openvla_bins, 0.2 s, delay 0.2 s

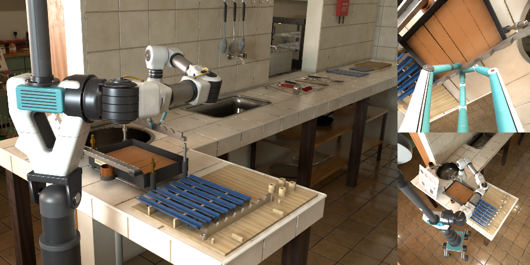R -189 -26 1875, -7 97 25, 30 -22 93, 4, tips 0 -12 198, -3 4 195, -9 1 198. Base. Camera 743, 2 -95 -31

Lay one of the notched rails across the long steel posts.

128 128 128 128 127 128 15 128 128 128 128 128 128 128 128 128 128 128 128
